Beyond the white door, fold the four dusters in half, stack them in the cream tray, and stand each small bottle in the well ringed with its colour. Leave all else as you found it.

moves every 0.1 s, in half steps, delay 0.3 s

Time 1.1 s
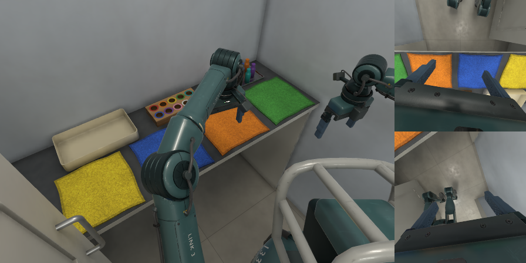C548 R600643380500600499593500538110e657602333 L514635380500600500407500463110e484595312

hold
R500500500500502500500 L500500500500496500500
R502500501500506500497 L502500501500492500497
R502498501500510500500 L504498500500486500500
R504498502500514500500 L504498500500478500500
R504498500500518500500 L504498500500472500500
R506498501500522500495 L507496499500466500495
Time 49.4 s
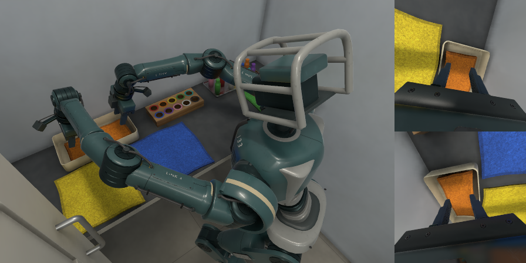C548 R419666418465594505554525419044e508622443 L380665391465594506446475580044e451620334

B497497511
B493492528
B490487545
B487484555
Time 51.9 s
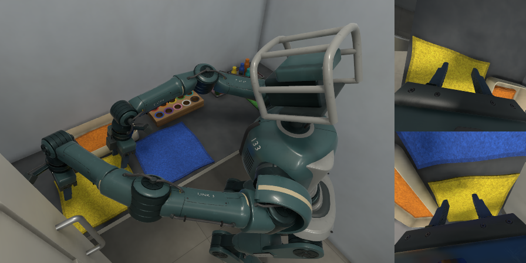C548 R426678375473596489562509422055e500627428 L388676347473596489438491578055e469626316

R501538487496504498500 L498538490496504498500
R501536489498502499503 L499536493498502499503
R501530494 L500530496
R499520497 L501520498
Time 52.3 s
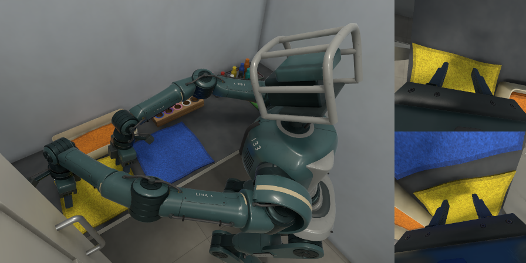C548 R427686371475596484556501417055e499632427 L388684344476596484444499583055e468630317

R500510500 L500510500
R500504500500500500503
R500500500500500500503
hold
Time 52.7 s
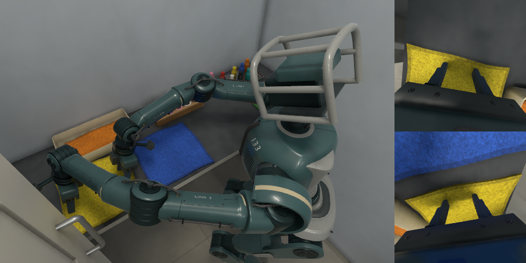C548 R427691369476596484556500417055e499635426 L388690343476596484444500583058e468632316

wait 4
R499500502
hold
R497500501
hold
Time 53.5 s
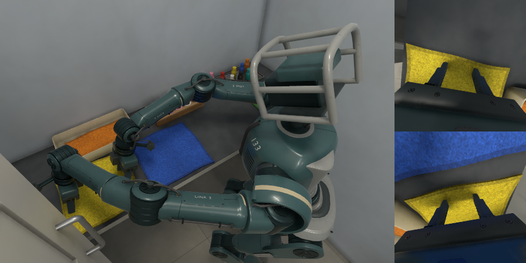C548 R427691369476596484556500417058e499635426 L388690343476596484444500583058e468633316

hold
hold
R502502501 L500502500
R500504500 L500506500
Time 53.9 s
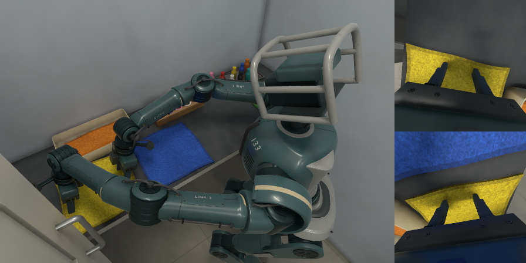C548 R427691370476596484556500417058e498635426 L388690343476596484444500583058e467632316

R500506500 L500508500
R500508500 L500506500
R500508500 L500506500
R500508500500500500497 L500506500500500500497
R500508500500500500509 L500506500500500500509
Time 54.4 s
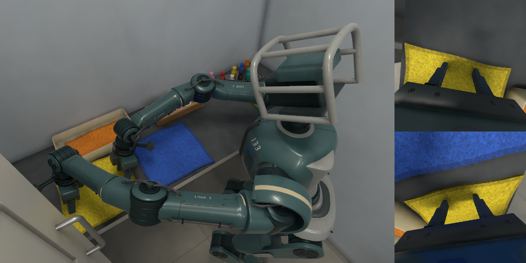C548 R427692369476596484556500417058e498636426 L388691343476596484444500583058e467633316

L500508500
R500508500501500498504 L500506500500500500495
L500508500
R500508500501500498504
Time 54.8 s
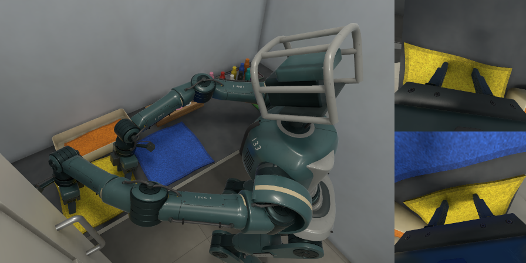C548 R427693369475595483556500417058e498636426 L388691343475596484444500583057e467633316

R500508500
R500508500500500500504 L500508500499500497493
hold
hold
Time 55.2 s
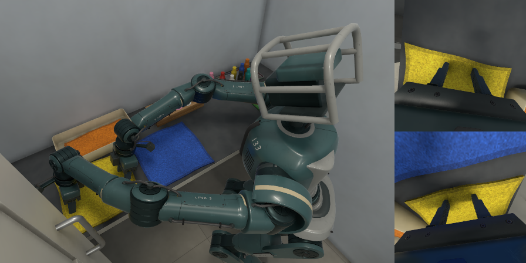C548 R427693370475596484556500417053e498636426 L388691343475595484444499583053e467633316

hold
R500508500501500498492 L500508500500500500493
hold
hold
